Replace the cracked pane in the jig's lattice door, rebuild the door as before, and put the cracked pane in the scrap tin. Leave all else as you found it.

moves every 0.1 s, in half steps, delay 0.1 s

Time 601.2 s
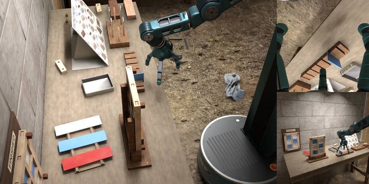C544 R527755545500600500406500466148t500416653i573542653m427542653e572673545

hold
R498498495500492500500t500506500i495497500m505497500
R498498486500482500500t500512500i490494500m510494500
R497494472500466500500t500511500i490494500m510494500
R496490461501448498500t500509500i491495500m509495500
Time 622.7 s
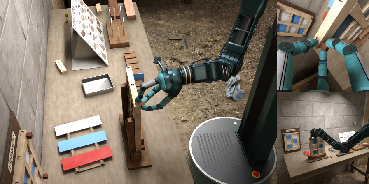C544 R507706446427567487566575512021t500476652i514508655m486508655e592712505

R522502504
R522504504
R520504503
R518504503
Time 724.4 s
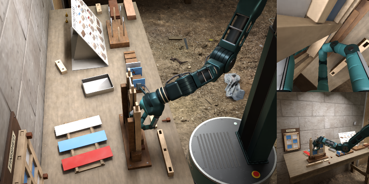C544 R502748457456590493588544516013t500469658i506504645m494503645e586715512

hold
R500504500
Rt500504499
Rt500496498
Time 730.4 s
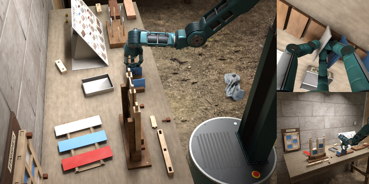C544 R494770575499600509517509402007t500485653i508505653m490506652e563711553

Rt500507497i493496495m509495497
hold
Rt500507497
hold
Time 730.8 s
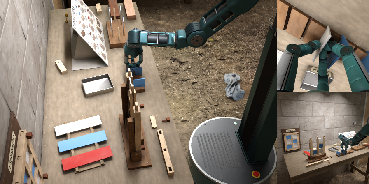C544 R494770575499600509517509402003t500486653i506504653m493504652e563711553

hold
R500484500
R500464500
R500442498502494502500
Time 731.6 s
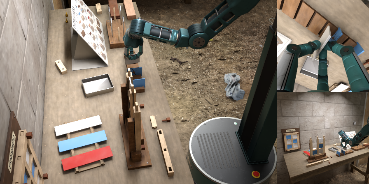C544 R493753571494599510529511405003t500486653i507504653m493504652e565713552

R507432412500464502500
R510440402498466500500
R513444399498468500500
R517446399498470498500
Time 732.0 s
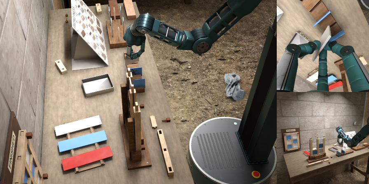C544 R495738550491599507554511417003t500486653i507504653m493504652e567714542

R521446400498472498500
R523448400498474498500
R525448399498474498500
R525448399498474498500
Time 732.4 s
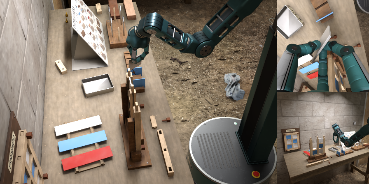C544 R499728531491599505568510427003t500486653i507504653m493504652e567712535

R525448401498474498500
R525448401498474498500
R526448403496472497500
R527448401496472497500
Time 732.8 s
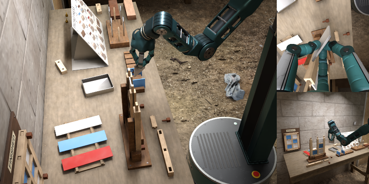C544 R504717510491600503581509442003t500486653i507504653m493504652e566707523

R525446401498472498500
R523446398498470498500
R521446400496468497500
R514446401496466499500
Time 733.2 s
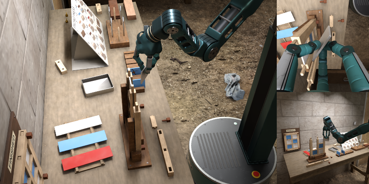C544 R510705486493600499593506463003t500486653i507504653m493504652e566696509

R505446399498462500500
R490450401500456502500
R475456407500452502500
R460470422501454504500
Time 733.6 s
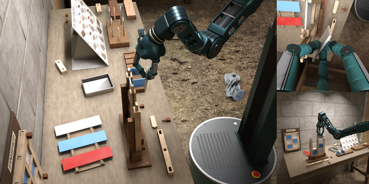C544 R510695468493600498599507488003t500486653i507504653m493504652e566687501

R451482443503460505500
R455492466503470505500
R466496482501482504500
R483500495499492504500
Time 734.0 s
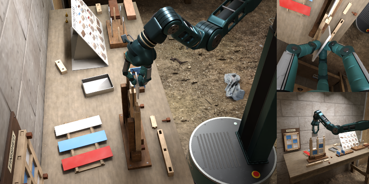C544 R501692457492600499599508515003t500486653i507504653m493504652e563675497

hold
hold
R500500500t500506497m507497496
hold
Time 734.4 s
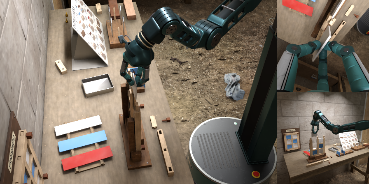C544 R500692456490600498598510517003t500486653i507504653m493504652e562674497

R496502501499500494500
R494506501500500490500m506497497
R496514501500500490500
R498528502499500494500
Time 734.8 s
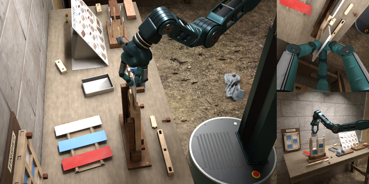C544 R499693456495600498598505517003t500486653i507504652m493504652e561672498

R498534502
R500534502
R500526500
R500520500
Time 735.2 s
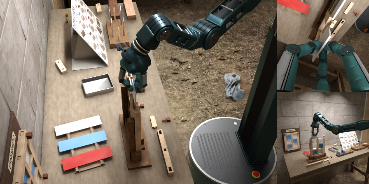C544 R499700457497600497599504517003t500486653i507504652m493504652e561675499

R502516500
R502512500
R500508500
hold
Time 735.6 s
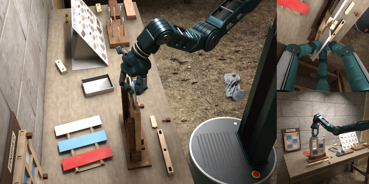C544 R499703457497600497599504517003t500486653i506504652m493504652e562677500

hold
hold
R502516502496502499500
R502534502491504503500
R502552502491502515500
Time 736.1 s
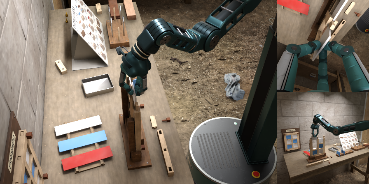C544 R499704457497600497599504516003t500486653i506504652m493504652e562678500

R504560503491500527500
R508570501492500533500
R506572501494500534500
R504574501495500530500
